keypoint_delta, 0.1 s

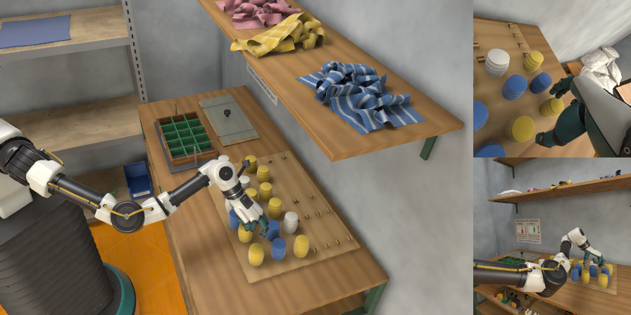R 49 994 811, -1 100 0, 80 1 -60, 76, tips 15 1 124, 24 92 125, 7 93 125, -10 40 66, -21 39 60. Base. Camera 1116, 0 65 76, 100 0 0

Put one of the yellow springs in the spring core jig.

R510501463508501499495499497t500500500i500500500m500500500l501500499 B500500500
